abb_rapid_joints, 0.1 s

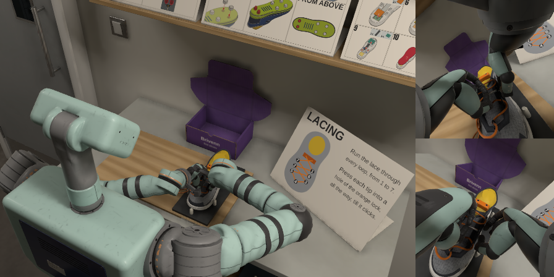R joints 62 39 -75 98 57 -65 109, 492 -29 93, -9 36 -93, 99 -1 -10, 6, tips 15 27 91, 15 53 92, 5 36 62. L joints 31 15 -50 102 9 -88 103, 490 5 98, 37 -22 -90, -93 -18 -33, 0, tips 15 -33 90, 16 -45 92, 6 -37 52. Torso joints 358. Base. Camera -366 -492 1150, 66 37 -65, 49 -87 0
T_ROB_R: MoveAbsJ [62.2,39.3,-75.2,98.0,57.0,-64.8,109.1], vmax, fine, tool0;
T_ROB_R: g_MoveTo 5.6;
T_ROB_R: Set_thumb [14.8,26.6,90.6];
T_ROB_R: Set_index [14.7,53.0,91.9];
T_ROB_R: Set_middle [5.3,36.5,62.2];
T_ROB_L: MoveAbsJ [30.7,15.3,-49.6,102.2,9.0,-87.7,103.1], vmax, fine, tool0;
T_ROB_L: g_MoveTo 0.0;
T_ROB_L: Set_thumb [14.9,-32.6,90.2];
T_ROB_L: Set_index [16.3,-44.8,91.8];
T_ROB_L: Set_middle [5.8,-37.4,52.4];
Set_torso [358.2];
Set_base [0.0,0.0,0.0];

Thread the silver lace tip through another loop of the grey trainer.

T_ROB_R: MoveAbsJ [62.3,39.1,-75.1,97.8,57.1,-64.9,109.1], vmax, fine, tool0;
T_ROB_R: Set_thumb [14.8,26.7,90.7];
T_ROB_R: Set_index [14.6,53.0,92.3];
T_ROB_R: Set_middle [5.3,36.5,62.3];
T_ROB_L: MoveAbsJ [30.9,14.8,-49.7,101.6,8.8,-87.7,103.2], vmax, fine, tool0;
T_ROB_L: Set_thumb [15.2,-37.5,87.2];
T_ROB_L: Set_index [17.2,-38.9,88.8];
T_ROB_L: Set_middle [5.8,-37.5,52.3];
Set_base [0.0,-0.1,0.0];
